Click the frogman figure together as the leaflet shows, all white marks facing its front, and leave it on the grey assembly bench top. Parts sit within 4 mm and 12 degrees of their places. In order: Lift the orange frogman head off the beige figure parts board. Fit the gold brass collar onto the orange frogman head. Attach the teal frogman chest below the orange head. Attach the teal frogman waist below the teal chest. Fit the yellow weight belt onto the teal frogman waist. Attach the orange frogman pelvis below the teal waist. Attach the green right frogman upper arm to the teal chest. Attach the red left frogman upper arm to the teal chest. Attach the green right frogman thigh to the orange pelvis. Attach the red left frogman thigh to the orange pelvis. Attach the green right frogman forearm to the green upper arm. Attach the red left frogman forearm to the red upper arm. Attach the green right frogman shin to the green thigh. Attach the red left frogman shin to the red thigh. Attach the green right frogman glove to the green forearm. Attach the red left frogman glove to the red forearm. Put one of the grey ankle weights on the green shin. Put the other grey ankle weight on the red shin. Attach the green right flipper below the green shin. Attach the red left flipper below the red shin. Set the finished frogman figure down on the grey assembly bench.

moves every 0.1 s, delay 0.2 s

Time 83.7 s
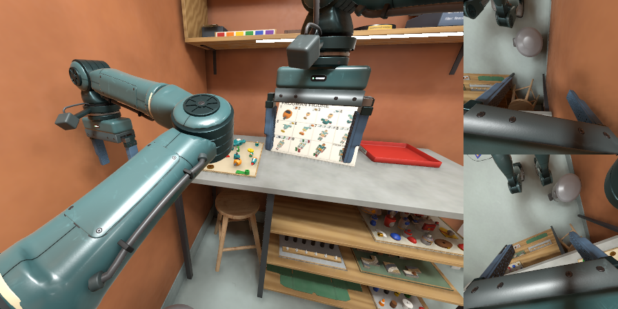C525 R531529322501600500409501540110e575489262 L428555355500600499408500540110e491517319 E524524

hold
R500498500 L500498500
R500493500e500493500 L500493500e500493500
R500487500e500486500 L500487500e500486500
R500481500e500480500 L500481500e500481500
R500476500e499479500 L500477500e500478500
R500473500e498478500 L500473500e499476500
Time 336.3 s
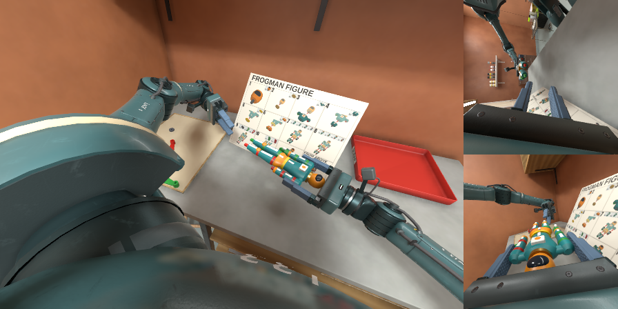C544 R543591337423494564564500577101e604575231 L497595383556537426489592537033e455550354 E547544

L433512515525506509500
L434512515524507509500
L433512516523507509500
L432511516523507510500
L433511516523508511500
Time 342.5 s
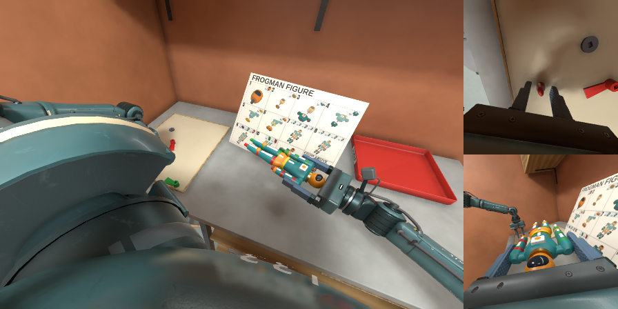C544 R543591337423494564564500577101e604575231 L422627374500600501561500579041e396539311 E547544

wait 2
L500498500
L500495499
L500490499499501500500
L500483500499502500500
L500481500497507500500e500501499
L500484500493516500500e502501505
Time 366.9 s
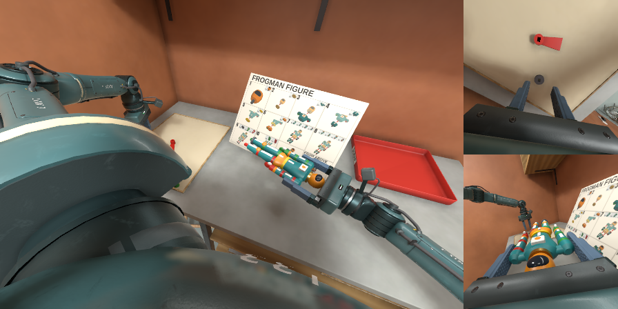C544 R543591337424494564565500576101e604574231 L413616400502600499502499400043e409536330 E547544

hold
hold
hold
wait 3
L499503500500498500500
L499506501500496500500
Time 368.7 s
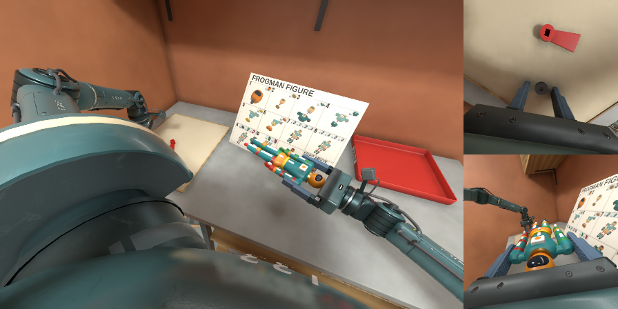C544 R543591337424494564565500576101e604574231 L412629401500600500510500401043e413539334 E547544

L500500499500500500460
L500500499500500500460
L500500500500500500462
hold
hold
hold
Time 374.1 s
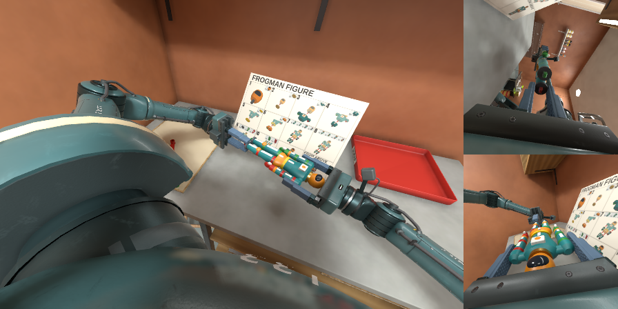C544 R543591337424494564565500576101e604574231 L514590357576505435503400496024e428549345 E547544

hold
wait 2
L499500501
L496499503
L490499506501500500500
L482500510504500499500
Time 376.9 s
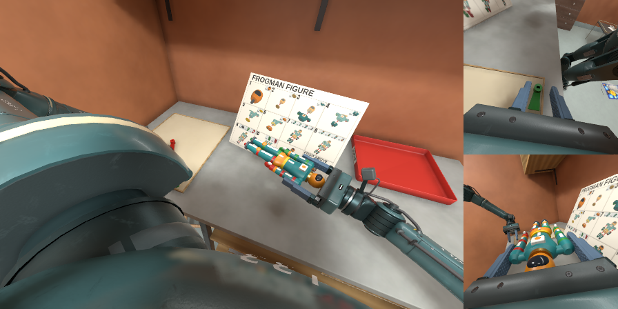C544 R543591337424494564565500576101e604574231 L448617350572560465457500410038e400530318 E547544

hold
L500503500500501500495
L500507499
L500512499
L500516499500501500500
L501517500
L500516500
L500512500
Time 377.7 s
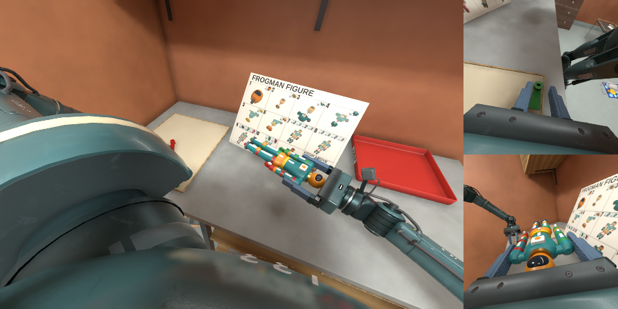C544 R543591337424494564565500576101e604574231 L448622350571560464455500411033e402532321 E547544

L500508500
hold
hold
L500501500500500500467
hold
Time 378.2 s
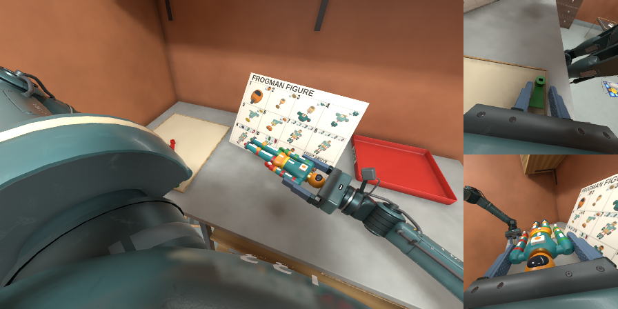C544 R543591337424494564565500576101e604574231 L448627350571560464455500411033e404535324 E547544

L500500500
hold
hold
hold
hold
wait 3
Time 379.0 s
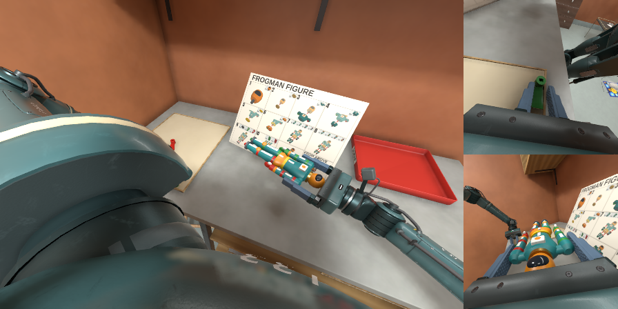C544 R543591337424494564565500576101e604574231 L448627349571560464455500411026e404534324 E547544

hold
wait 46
L500500501500500500510
L500500501500500500507
hold
hold
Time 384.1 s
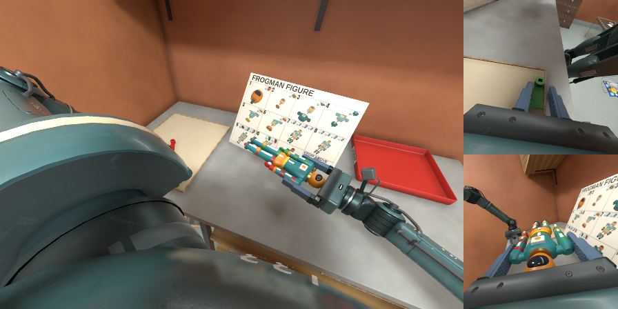C544 R543591337424494564565500576101e604574231 L448627350571560464455500411035e404534324 E547544

L500499499
L500496499
L499490500
L500482500
L500478499e490492484
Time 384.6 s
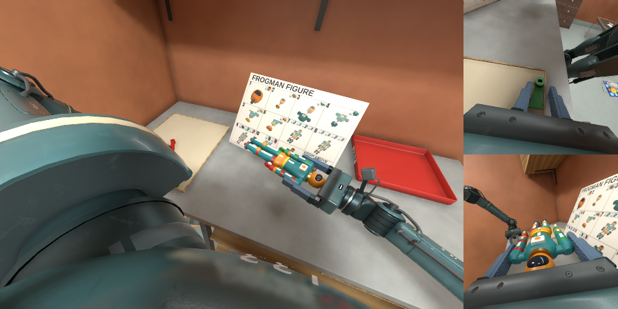C544 R543591337424494564565500576101e604574231 L448626350571560464455500411033e404534324 E547544

L500482500
L500489500
L500495500
hold
hold
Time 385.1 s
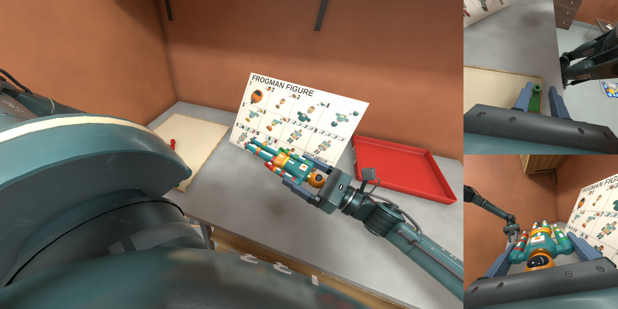C544 R543591337424494564565500576101e604574231 L448618350571560464455500411033e400531318 E547544

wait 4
L500503500500499500500
L500506500500498500500
L500511500500498500500
L500515500500498500500
L500517501
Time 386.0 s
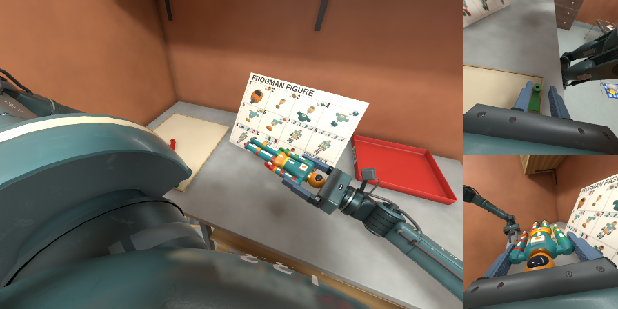C544 R543591337424494564565500576101e604574231 L448618350572560464456500410033e400531318 E547544

L499516501
L499511500
L500507499
hold
L500501500
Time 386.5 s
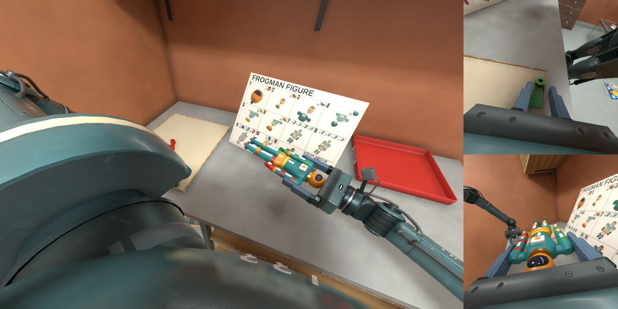C544 R543591337424494564565500576101e604574231 L448626350572560466458500409033e403534323 E547544

hold
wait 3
L500500500500500500467
hold
hold
hold
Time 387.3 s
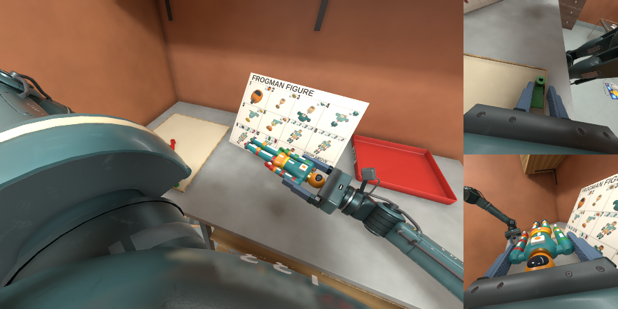C544 R543591337424494564565500576101e604574231 L448627350572560466458500409027e403535323 E547544

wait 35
L500500500500499500500
hold
hold
hold
hold
hold
hold
hold
hold
hold
hold
hold
hold
hold
L500500500500499500510
L500500500500500500507
hold
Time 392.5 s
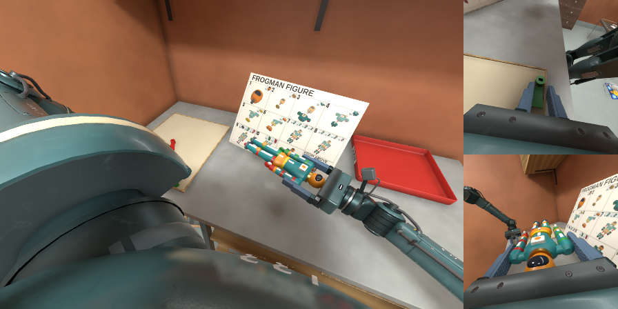C544 R543591337424494564565500576101e604574231 L448627350572560466458500409026e403535323 E547544

hold
L500499500
L500495500
L500489500
L500481500
L499478499
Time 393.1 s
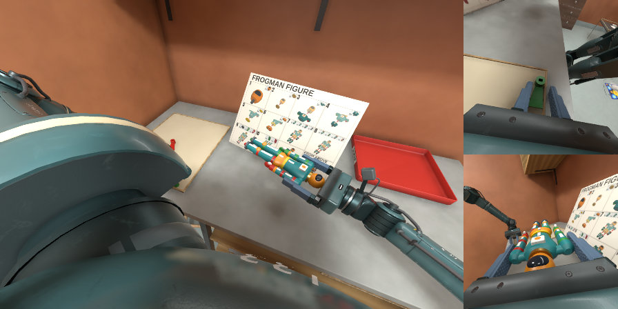C544 R543591337424494564565500576101e604574231 L448626350572560466458500409033e403534323 E547544

L500481499
L500489500
hold
L500499500
hold
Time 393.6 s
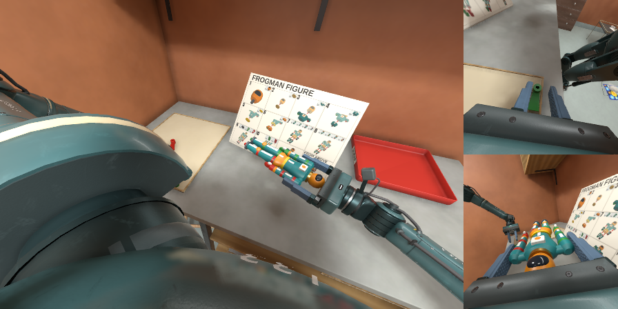C544 R543591337424494564565500576101e604574231 L448617350572560466458500409033e400530317 E547544

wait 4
L500503500
L500506500
L500512501
L500516501
L500517500
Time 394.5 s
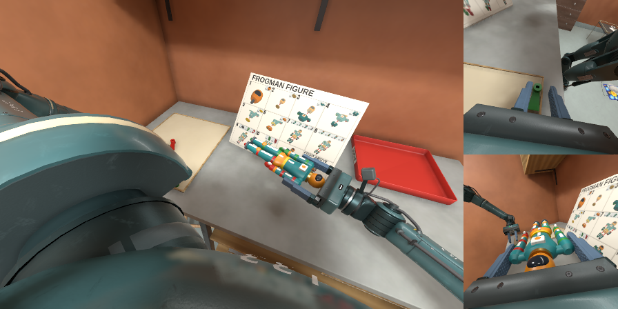C544 R543591337424494564565500576101e604574231 L448618350572560466458500409033e400530318 E547544

L500516500
L500511500
L500507500
hold
L500501500
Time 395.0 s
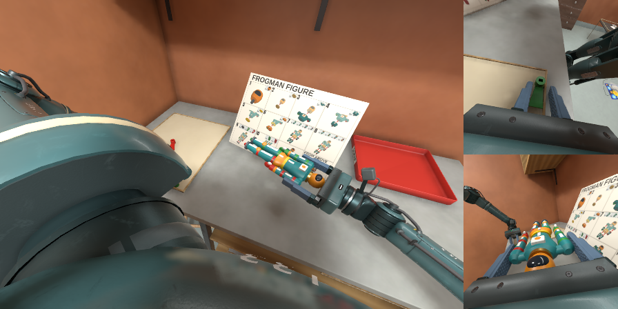C544 R543591337424494564565500576101e604574231 L448626350573560466458500409033e403534323 E547544

hold
hold
L500500500500499500467
hold
hold
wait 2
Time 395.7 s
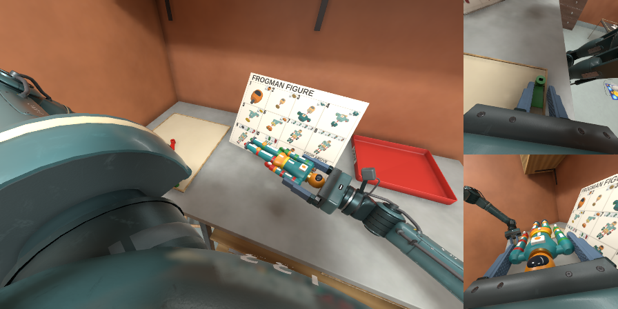C544 R543591337424494564565500576101e604574231 L448627350573560467458500409027e403534323 E547544

hold
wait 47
L500500500500500500510
L500500500500500500506
hold
hold
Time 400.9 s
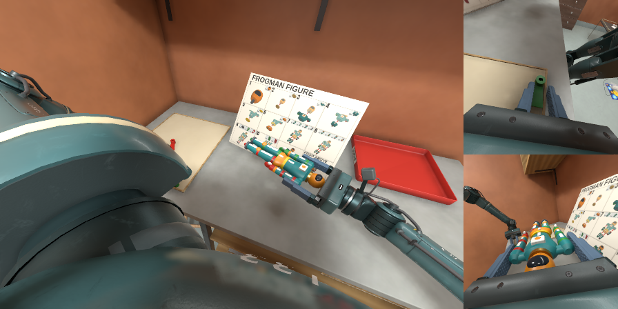C544 R543591337424494564565500576101e604574231 L448627350573560467458500409026e403534323 E547544

L500499500
L500495500
L500490500
L500482499
L499478499
L499481499
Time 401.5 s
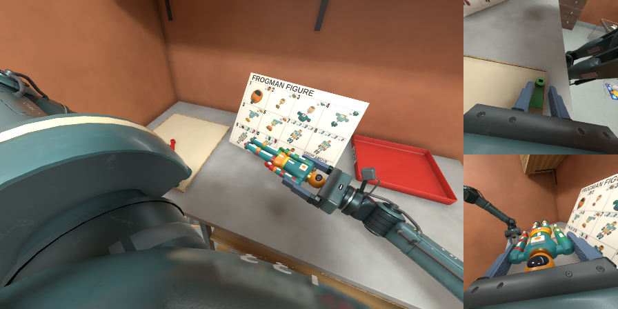C544 R543591337424494564565500576101e604574231 L448625350573560467458500409032e402533322 E547544

L500488500
hold
hold
hold
hold
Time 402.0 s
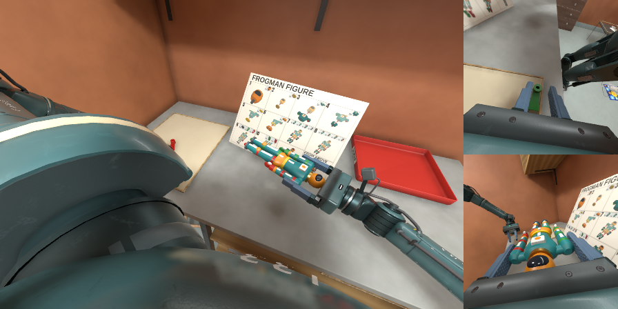C544 R543591337424494564565500576101e604574231 L448617350573560467458500409032e400530317 E547544

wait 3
L500503500
L500506500
L501512500
L501516500
L500517500
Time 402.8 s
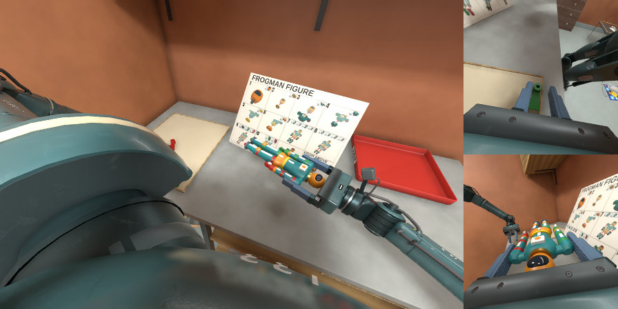C544 R543591337424494564565500576101e604574231 L448619350573560467458500409032e400530318 E547544

L500516500
L500512499
L500507500
L500503500
L500501500
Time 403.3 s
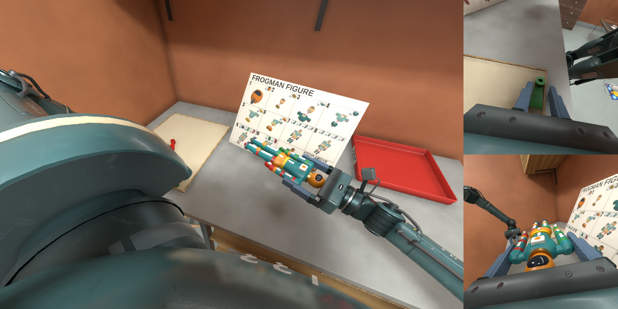C544 R543591337424494564565500576101e604574231 L448627350573560466458500409032e403534323 E547544

hold
hold
L500501500500500501468
L500500500
hold
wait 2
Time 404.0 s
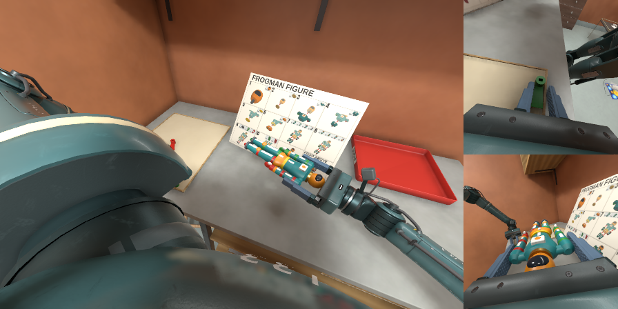C544 R543591337424494564565500576101e604574231 L448627350572560467458500409026e403534323 E547544

hold
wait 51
L500500500500500500510
L500500500500500500507
hold
hold
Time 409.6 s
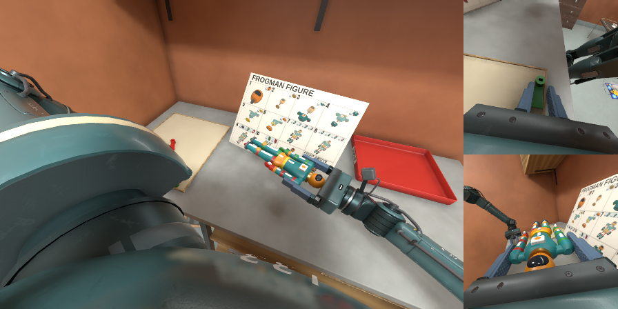C544 R543591337424494564565500576101e604574231 L448627350572560466458500409030e403534323 E547544

hold
L500496500
L500491500
L499484499e492495488
L499478500
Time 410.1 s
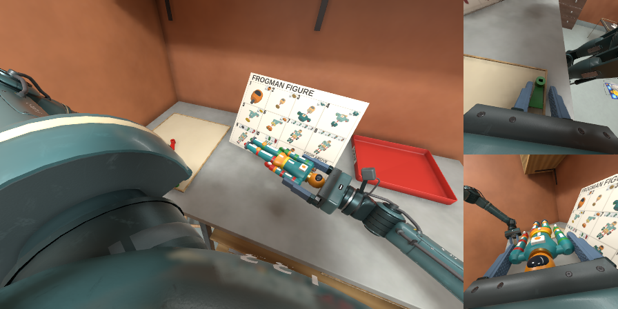C544 R543591337424494564565500576101e604574231 L448626350572560466458500409033e403534323 E547544

L500480500
L500487500
L501494500
L500498500
hold
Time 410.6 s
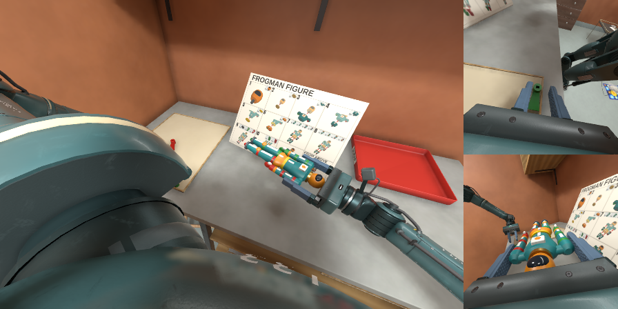C544 R543591337424494564565500576101e604574231 L448618350572561466458500409033e400530317 E547544

hold
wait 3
L501503500
L501507500
L500512500
L500515500
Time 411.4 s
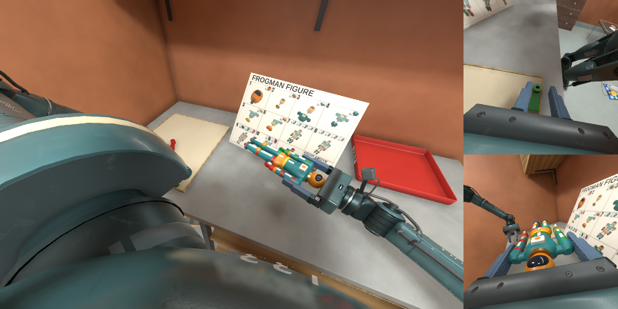C544 R543591337424494564565500576101e604574231 L448618350572560466458500409033e400530317 E547544

L500517500
L500516500
L500512500
L500507500
L500503500
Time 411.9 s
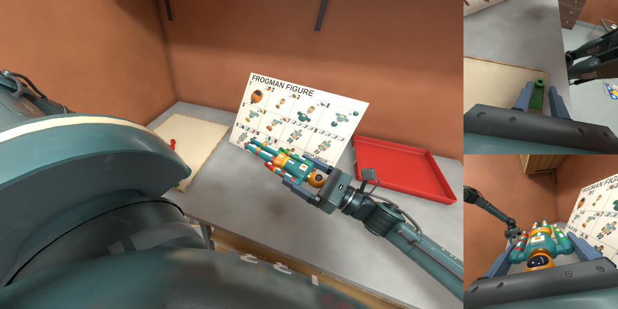C544 R543591337424494564565500576101e604574231 L448625350572560466458500409033e402534322 E547544

hold
L500501499499500500500
hold
L499501500
L499501500
L500501500500500501467
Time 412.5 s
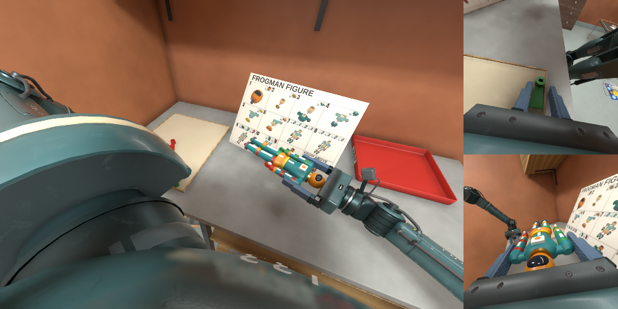C544 R543591337424494564565500576101e604574231 L448627350573560466458500409033e403535323 E547544

hold
L499500499500500500500
hold
hold
hold
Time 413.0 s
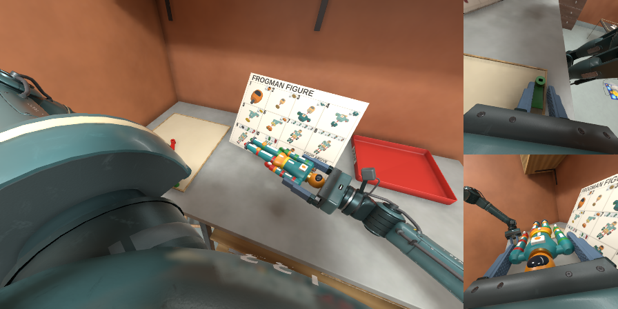C544 R543591337424494564565500576101e604574231 L448627350572560466458500409026e403535323 E547544

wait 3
L500500500500500501510
L500500500500500501507
hold
L500500500
hold
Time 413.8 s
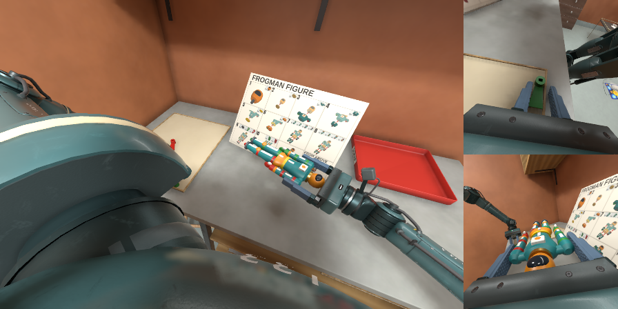C544 R543591337424494564565500576101e604574231 L448627350572560466458500409032e403534323 E547544

L500497500
L500493500
L500485500
L500479500
L500479500
L500485499
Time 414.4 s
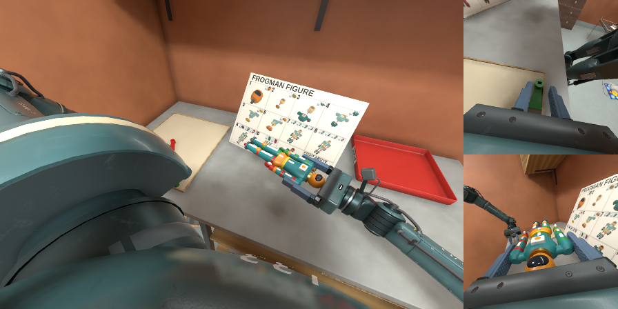C544 R543591337424494564565500576101e604574231 L448623350572561466458500409032e402533321 E547544

L500493499
L500498500
hold
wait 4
L500503500
L500506500
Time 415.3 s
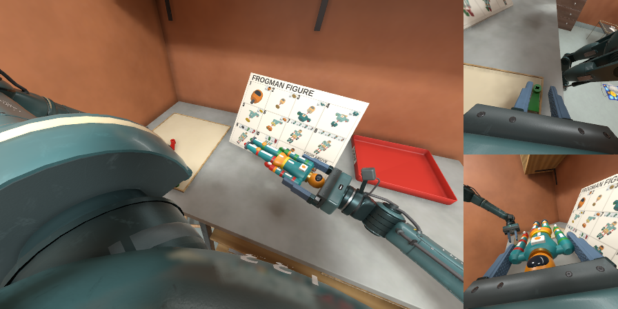C544 R543591337424494564565500576101e604574231 L448617350572560466458500409032e400530317 E547544

L499511501
L499515501
L500517500
L500515500
L500511500
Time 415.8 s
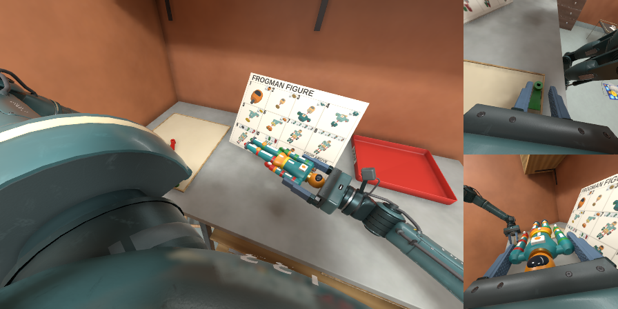C544 R543591337424494564565500576101e604574231 L448621350572560466458500409032e401532320 E547544

L500507500
hold
L500501500
hold
hold
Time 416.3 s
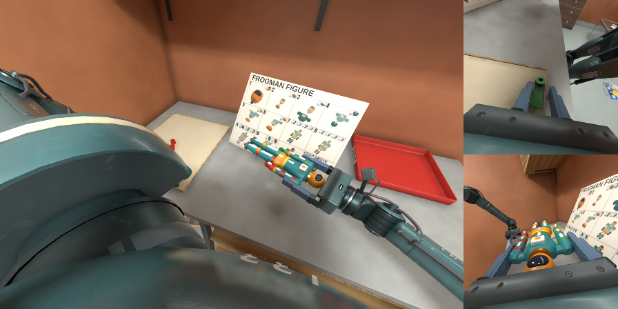C544 R543591337424494564565500576101e604574231 L448627350572560466458500409032e403534323 E547544

L500500500500500500467
hold
hold
hold
hold
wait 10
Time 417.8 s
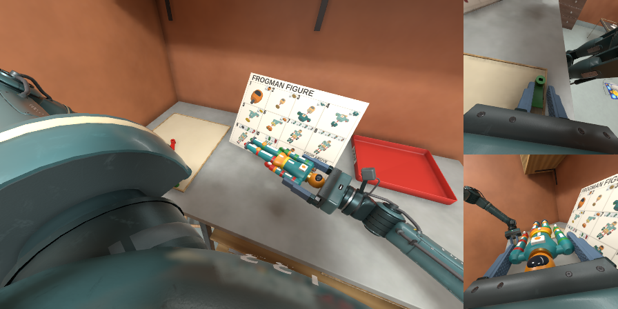C544 R543591337424494564565500576101e604574231 L448627350572560466457500409026e403534323 E547544

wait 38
L500500500500500500510
L500500500500500500507
hold
hold
hold
L500496500
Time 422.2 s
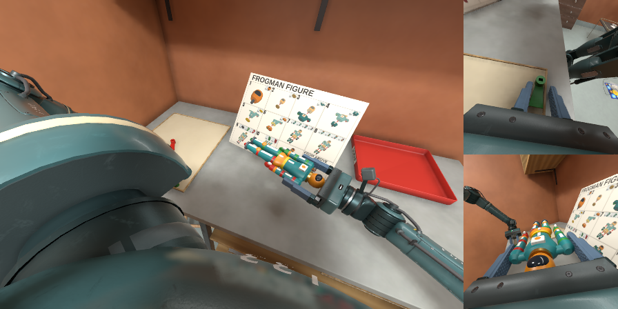C544 R543591337424494564565500576101e604574231 L448627350572560466457500410033e403534323 E547544

L500491500
L500483500
L500478499e490493484
L499480499e492494487
L500487500
L500494500
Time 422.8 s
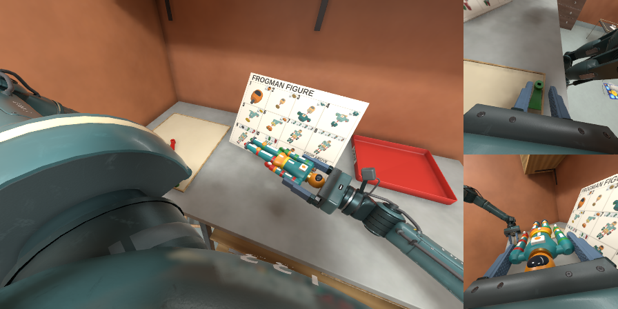C544 R543591337424494564565500576101e604574231 L448621350572560466457500410033e401532319 E547544

hold
hold
hold
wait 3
L501500500501500502506
L502501499503500506500
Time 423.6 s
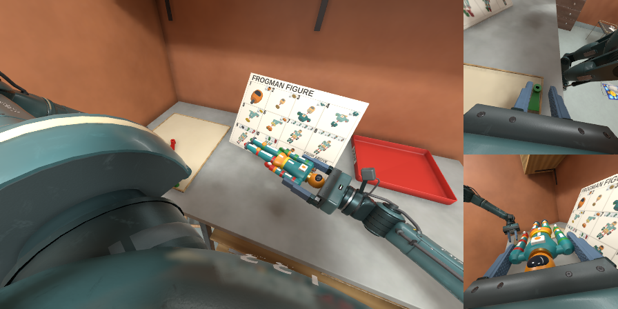C544 R543591337424494564565500576101e604574231 L448617350572560466457500410033e400531317 E547544

L503502498506500514500
L503502498509500520500
L504502498511500524500
L504502499512500526500
L503501499513500527500
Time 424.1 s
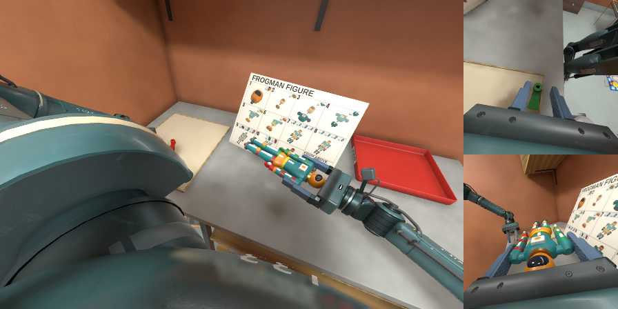C544 R543591337424494564565500576101e604574231 L449618349559575471457499410039e399525314 E547544

L503500499513500527500
L503499500512500525500e517477513
L502499500511500523500
L501499501508499517500
L501499501505499510500
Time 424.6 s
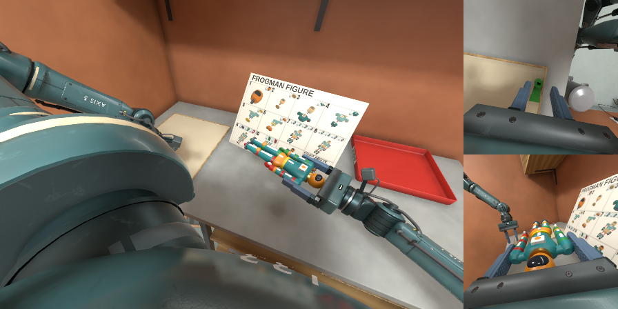C544 R542591337424494564565500576101e604575231 L451618349517598491457499410039e405511317 E547544

hold
L499500500501500501500
hold
hold
hold
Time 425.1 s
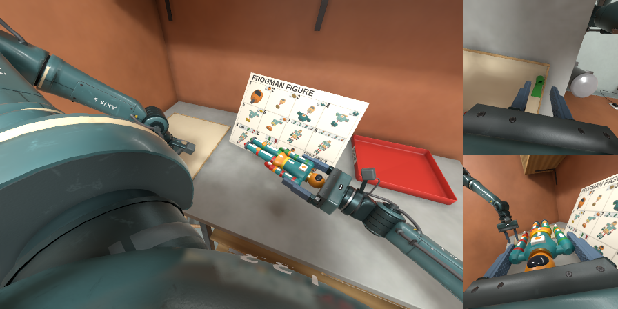C544 R543591337424494564565500576101e604574231 L452618349500600500458500409039e408509320 E547544

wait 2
L500502500
L500506500
L500512500500501500500
L500515501
L500516501
